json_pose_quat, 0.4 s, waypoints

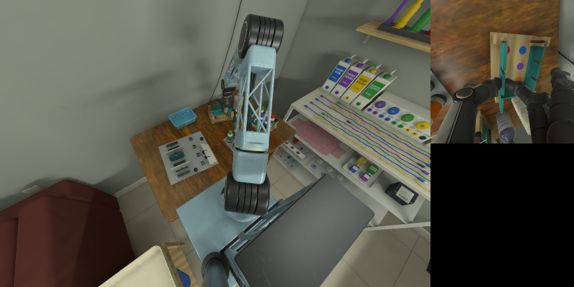R 706 -394 135, 25 -9 -97, 91 -33 26, 0, tips 0 -11 174, 30 103 173, 0 11 177, -30 98 176. Camera 0 163 948, 47 -32 -82, -56 -83 0
{"arm": {"position": [0.706, -0.394, 0.135], "rotation": [0.107, 0.812, 0.568, 0.076], "gripper": 0.000, "thumb": [0.000, -0.011, 0.174], "index": [0.030, 0.103, 0.173], "middle": [0.000, 0.011, 0.177], "ring": [-0.030, 0.098, 0.176]}}

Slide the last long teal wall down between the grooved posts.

{"arm": {"position": [0.714, -0.397, 0.135], "rotation": [0.058, 0.818, 0.570, 0.041], "thumb": [0.000, 0.021, 0.153], "middle": [0.000, -0.039, 0.140]}}
